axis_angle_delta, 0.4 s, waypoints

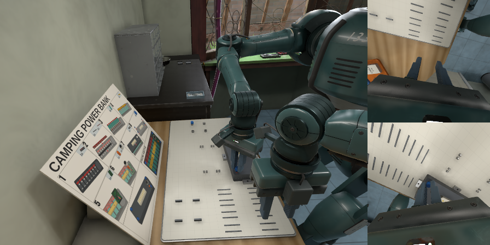R 378 92 63, 0 0 -100, 70 -72 0, 11. L 360 298 138, 0 -1 -100, -100 1 0, 37. Base. Camera 530 539 499, 0 -86 -52, -100 3 -5

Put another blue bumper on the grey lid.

right position: 0.0 0.0 -1.1; rotation: 0.14 -0.32 -0.94 0.7; gripper: 0.0
left position: 0.0 0.0 0.0; rotation: 0.15 -0.09 0.98 0.5
base: 0.0 0.0 0.0
